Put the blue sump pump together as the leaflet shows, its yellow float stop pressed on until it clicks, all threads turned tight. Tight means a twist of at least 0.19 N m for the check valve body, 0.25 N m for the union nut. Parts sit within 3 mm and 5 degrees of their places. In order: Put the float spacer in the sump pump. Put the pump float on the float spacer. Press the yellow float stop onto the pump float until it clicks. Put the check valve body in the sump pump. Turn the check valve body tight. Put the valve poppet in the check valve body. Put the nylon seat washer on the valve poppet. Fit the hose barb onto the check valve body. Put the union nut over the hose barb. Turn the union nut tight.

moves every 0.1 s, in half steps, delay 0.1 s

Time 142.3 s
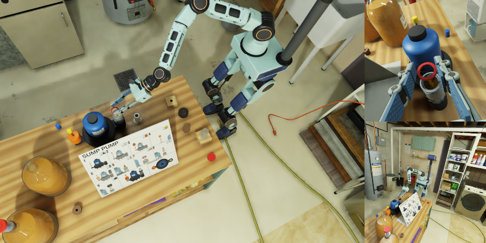C566 R447796398423551463457500590037e537718492

R502534502
R500522500
R500508500
hold
hold
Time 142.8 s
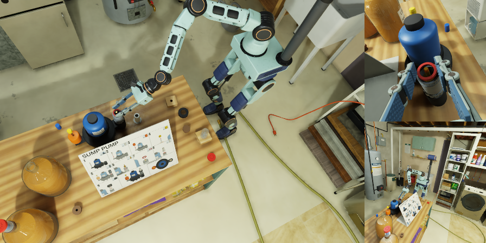C566 R448803398423551463457500590037e536723492

hold
R500502500
R498504500
R498506500
R500510500
R502510500
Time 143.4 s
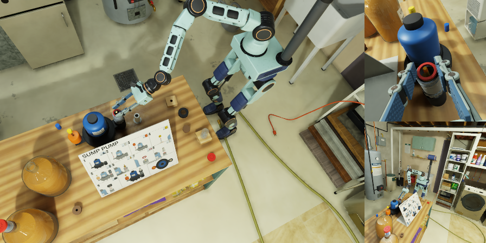C566 R447803398423551463457500590037e535723492

R500510498
hold
R500500500
hold
hold
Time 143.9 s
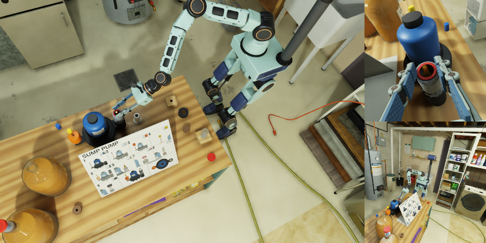C566 R447804398423551463457500590037e535724492

hold
hold
hold
R500500500500500500510
hold
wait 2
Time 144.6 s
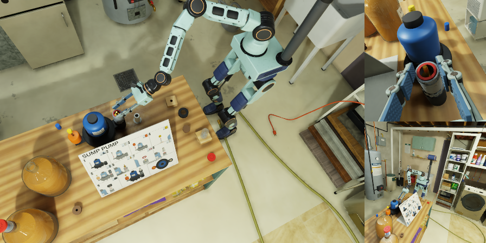C566 R448804398423551463457500590047e535724492

hold
hold
R526472510500500500504
R554450523500500500506
R577466533502496498500
R588510536503492495504
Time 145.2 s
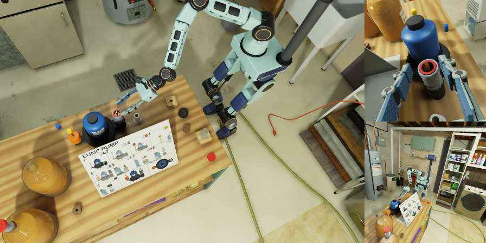C566 R455798401423551463456500590053e537718496

R583552533503490495500
R570576526501488496500
R555582520501488496500
R545572516501490496500
R532552510
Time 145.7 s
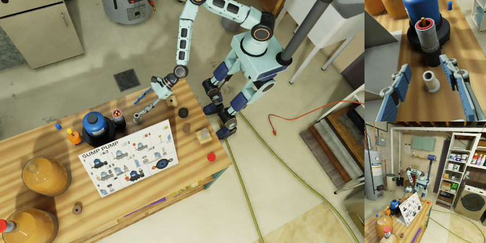C566 R474813409429555456448500585057e538722508

R519532507502498498503
R508516503
hold
R500500500500498500500
hold
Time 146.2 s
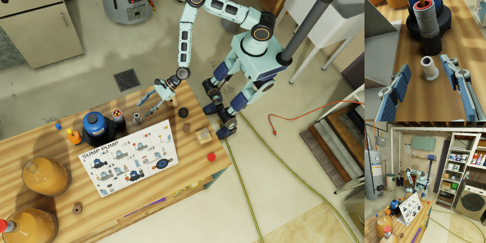C566 R478820410430556456446500584060e537727510

hold
hold
R487524492500500500493
R473546484500500500487
R469554480
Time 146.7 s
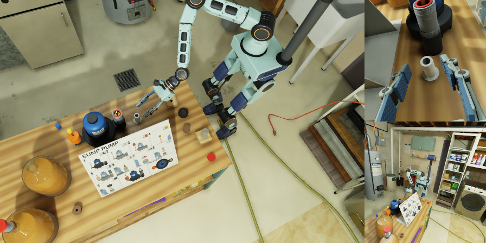C566 R476823409430556455446500584056e536729510

R471548484
R478538487
R482528490
R491514495
hold
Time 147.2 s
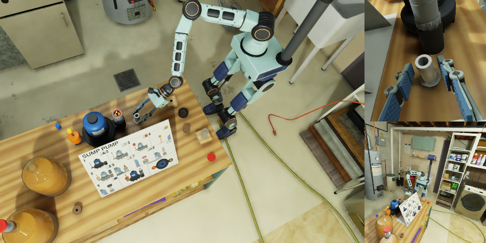C566 R470833405430556455446500584047e534740504

hold
R500500500500500500460
R500500500500500500460
R500500500500500500460
R500500500500500500460
hold
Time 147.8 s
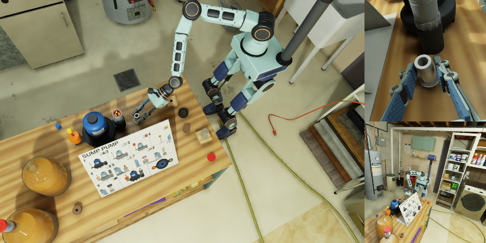C566 R469833405430556455446500584029e534741504

hold
hold
hold
R500470500
R500440500500502500500
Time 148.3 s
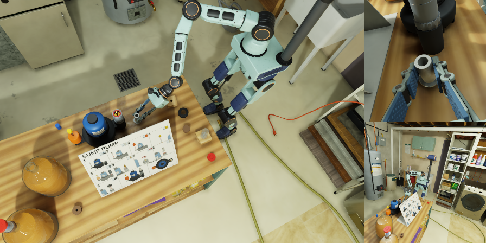C566 R469833405430556455446500584027e534741504

R498414500
R498400498500504500500
R496394499500506500500
R496388499500506500500
R494390499500506500500
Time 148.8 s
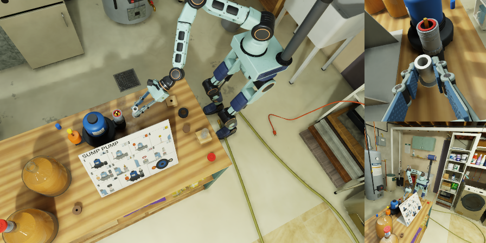C566 R469811405429556457448500586027e537721504

R488390498500506500500
R475396495500506500500
R456408492500506500500
R429454486500506500500
R407500483500506500500
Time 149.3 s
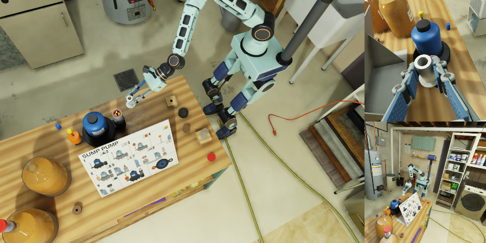C566 R463782404427556461453500588027e546698500

R407528485500506500500
R422532489500504502500
R449526493500504502500
R469518496
R486510500
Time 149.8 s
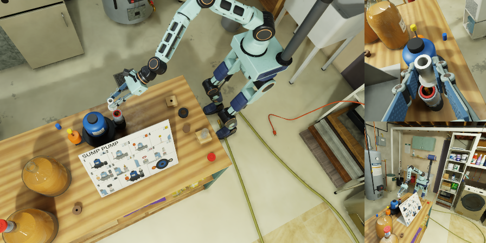C566 R442786400425556464457500590027e541707488

R496504501
hold
hold
R519508493
R536512487
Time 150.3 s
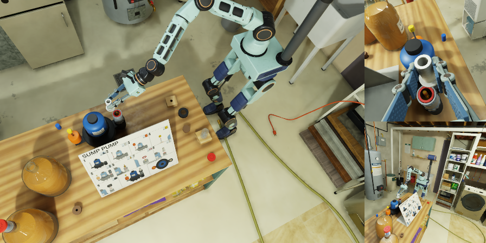C566 R440787400425556465457500590027e540709487

R533514487
R519516491
R509526495
R504530497
R500522500
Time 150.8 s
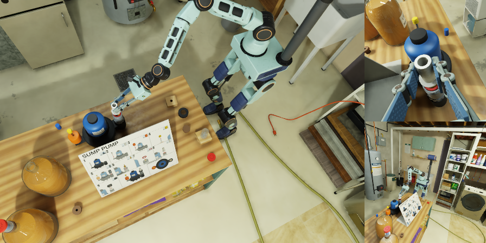C566 R447792397425556465458500591027e540710488

hold
hold
hold
hold
R500502500
R500504500
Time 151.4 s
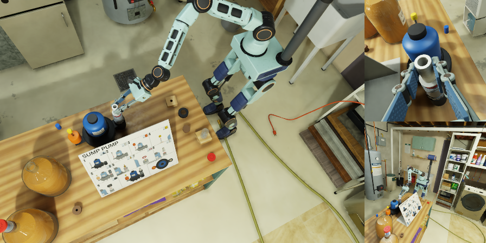C566 R447794397425556465457500590027e539712488

R500506500
R500508502
R500508502
R500510500
R500510498
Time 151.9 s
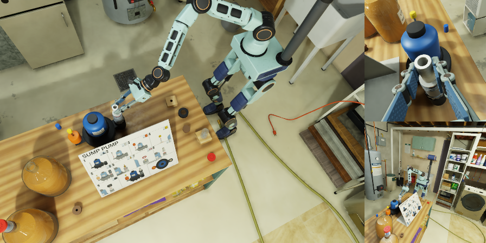C566 R447796398425556465457500591027e539713488

R500508500
R500508500
R500510500
R500510500
R500502500500500500500
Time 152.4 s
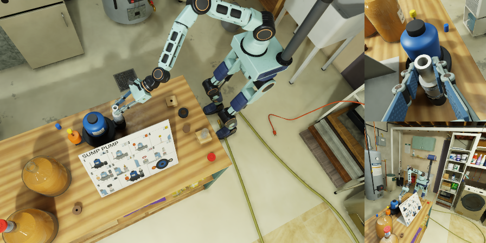C566 R447797397425556465457500590027e538715488

hold
hold
hold
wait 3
R502502502500500498512
hold
